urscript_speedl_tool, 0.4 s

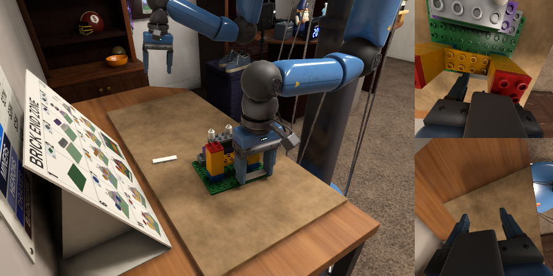R -190 302 943, -14 99 -5, 95 15 29, 70. L 93 408 485, 0 100 0, 92 0 40, 63. Base. Camera 446, -2 54 84, 100 4 0

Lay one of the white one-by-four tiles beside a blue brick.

speedl(in_tool([0.000, 0.000, 0.000, 0.00, 0.00, 0.00]), a=5) # right
rq_move(65) # right
speedl(in_tool([0.007, 0.000, 0.003, 0.00, 0.00, 0.00]), a=5) # left
rq_move(111) # left
set_base([0.000, 0.000, 0.000])
